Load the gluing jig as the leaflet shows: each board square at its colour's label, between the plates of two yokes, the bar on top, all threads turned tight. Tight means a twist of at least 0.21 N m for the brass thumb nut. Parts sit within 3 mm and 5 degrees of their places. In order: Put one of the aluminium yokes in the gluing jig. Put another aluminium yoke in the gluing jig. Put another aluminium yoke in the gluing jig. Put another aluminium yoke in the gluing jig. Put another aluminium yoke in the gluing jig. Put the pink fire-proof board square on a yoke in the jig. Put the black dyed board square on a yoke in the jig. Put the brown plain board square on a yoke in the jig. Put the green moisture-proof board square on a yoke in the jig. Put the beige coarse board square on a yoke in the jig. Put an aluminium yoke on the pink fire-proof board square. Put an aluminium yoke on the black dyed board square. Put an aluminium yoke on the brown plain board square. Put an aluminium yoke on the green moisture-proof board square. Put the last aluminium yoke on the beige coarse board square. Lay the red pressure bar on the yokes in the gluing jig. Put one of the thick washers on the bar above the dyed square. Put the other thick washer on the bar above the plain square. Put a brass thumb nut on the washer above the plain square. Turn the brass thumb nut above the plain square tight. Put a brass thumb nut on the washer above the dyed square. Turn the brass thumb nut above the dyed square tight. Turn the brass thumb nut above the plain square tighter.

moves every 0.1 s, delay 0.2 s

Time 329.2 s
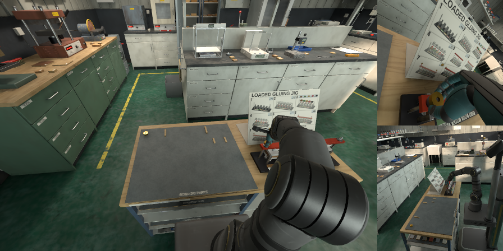C542 R592621360498600499573502569019t512524604i518557605m503554605e541548274

R500499502500567499500
R500499502500573498500
R500499502500576498500
R500499502499577499500
R501499502499577499500
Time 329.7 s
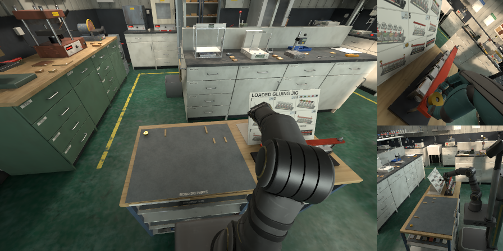C542 R593621360499600501599501483019t512523604i518556605m503553605e543552290

R501500501499577500500
R501500501499574500500
R500500501499555500500
hold
hold
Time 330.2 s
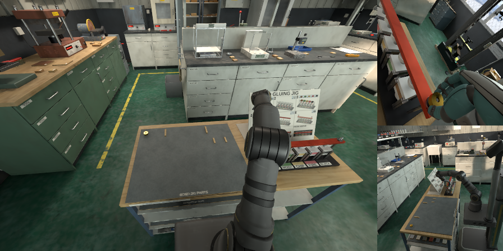C541 R591621358500600501535501406019t512523604i518556605m503553605e549567310

R501499500
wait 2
Rt503508498i499494499m501497499
R501499500500498500500t500501500i500499500m500499500
R501499501500496500500t500499500i500501500m500501500
R501499501500492500500t500499500i500502500m500502500
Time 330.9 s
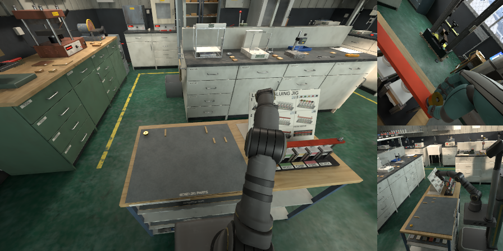C541 R591621358500600500527500404020t512522604i518556605m503553606e550569311

R501500501500483500500t500498500i500502500m500503500
R500500500500471500500t500498500i500502500m500503500
R500500500500454499500t500498500i500502500
R500499500500439499500i500501500
R500499500500429500500i500499500m500501500
